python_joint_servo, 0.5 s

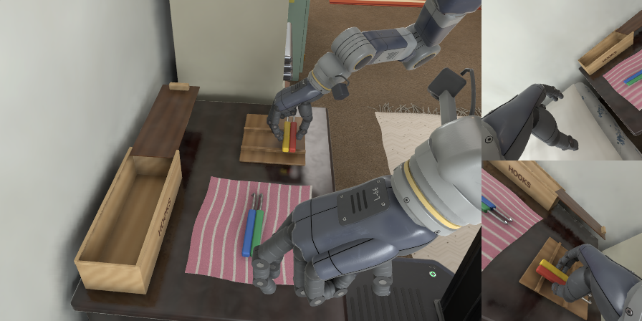R joints 78 35 -112 121 6 -78 47, 408 -147 40, 0 0 -100, 100 0 0, 26, tips 15 24 124, 24 65 125, 6 65 125, -10 43 56, -22 42 51. L joints 90 68 -50 116 74 -99 10, 385 404 274, -1 1 -100, -100 1 1, 91, tips 15 7 124, 24 -97 125, 6 -101 125, -10 -40 66, -21 -39 60. Torso joints 521. Base. Camera 443 651 626, 7 -76 -64, -100 -10 0
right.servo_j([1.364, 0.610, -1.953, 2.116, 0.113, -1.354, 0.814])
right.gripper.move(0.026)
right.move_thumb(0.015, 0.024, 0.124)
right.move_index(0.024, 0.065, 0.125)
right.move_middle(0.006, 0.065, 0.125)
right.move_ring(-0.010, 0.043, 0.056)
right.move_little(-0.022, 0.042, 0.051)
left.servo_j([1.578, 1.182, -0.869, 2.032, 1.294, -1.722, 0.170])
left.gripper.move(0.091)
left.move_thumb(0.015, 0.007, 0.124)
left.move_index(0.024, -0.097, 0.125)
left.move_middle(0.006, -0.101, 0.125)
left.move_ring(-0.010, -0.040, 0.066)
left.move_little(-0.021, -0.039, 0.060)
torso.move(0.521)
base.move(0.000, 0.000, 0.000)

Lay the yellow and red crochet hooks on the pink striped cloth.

right.servo_j([0.756, 0.503, -1.544, 2.011, 0.008, -1.580, 0.912])
right.gripper.move(0.011)
right.move_thumb(0.017, 0.036, 0.121)
right.move_index(0.023, 0.058, 0.124)
right.move_middle(0.006, 0.059, 0.123)
right.move_little(-0.021, 0.042, 0.051)
left.servo_j([1.591, 0.933, -1.099, 2.086, 1.089, -1.574, 0.027])
left.gripper.move(0.045)
left.move_thumb(0.015, -0.018, 0.124)
left.move_index(0.024, -0.073, 0.125)
left.move_middle(0.006, -0.077, 0.125)
left.move_little(-0.021, -0.039, 0.059)
